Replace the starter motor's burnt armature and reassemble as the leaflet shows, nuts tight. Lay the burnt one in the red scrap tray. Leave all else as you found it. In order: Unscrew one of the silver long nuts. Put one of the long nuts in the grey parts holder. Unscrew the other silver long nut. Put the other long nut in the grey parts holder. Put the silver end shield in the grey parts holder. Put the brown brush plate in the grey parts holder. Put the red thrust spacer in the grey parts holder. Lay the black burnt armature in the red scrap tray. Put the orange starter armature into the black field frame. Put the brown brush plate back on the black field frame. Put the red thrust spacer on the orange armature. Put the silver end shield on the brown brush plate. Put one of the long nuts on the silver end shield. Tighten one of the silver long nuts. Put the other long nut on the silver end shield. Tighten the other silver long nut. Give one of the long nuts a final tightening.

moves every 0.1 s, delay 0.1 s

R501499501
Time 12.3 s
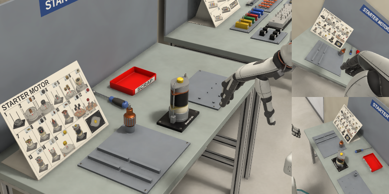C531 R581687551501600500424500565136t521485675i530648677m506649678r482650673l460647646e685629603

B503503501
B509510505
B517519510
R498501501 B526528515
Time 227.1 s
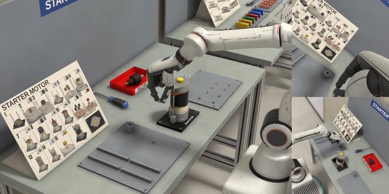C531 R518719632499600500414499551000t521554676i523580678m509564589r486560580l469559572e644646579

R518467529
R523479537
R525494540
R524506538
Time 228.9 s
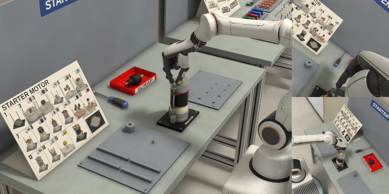C531 R532718655500600500414500551000t521554676i523580678m509564589r486561580l469559572e639646573

R501503500
R501503500
R500503500
R501499500
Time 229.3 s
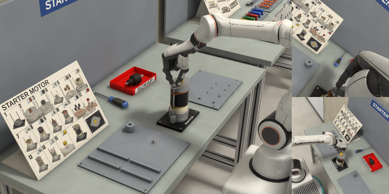C531 R532720655500600500414500551000t521554676i523580678m509564589r486561580l469559572e639646573

R501498500
hold
hold
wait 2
R500499500500510499500
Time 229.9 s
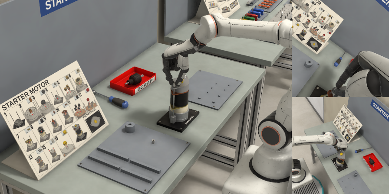C531 R532720655500600500414500551000t521554676i523580678m509564589r486561580l469559572e639646573

R500500500500520499500
R500500499500524500500
R500500500500524500500
R500500500501525500500
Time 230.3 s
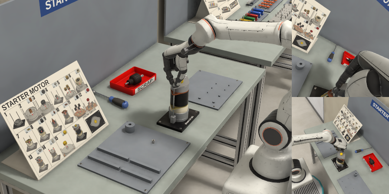C531 R532720655500600499432501574000t521554676i523580678m509564589r486561580l469559572e641646574

R499500500501527500500
R499500500500529499500
R499500500500530499500
R499501500500538499500
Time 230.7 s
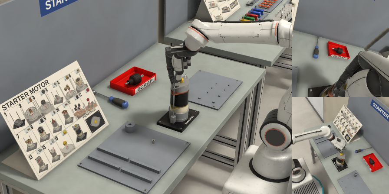C531 R532720655499600500475500597000t521554676i523580678m509564589r486561580l469559572e639645581

R500501500500546499500
R499501501500550498500
R499501501500552498500
R499501501499553498500
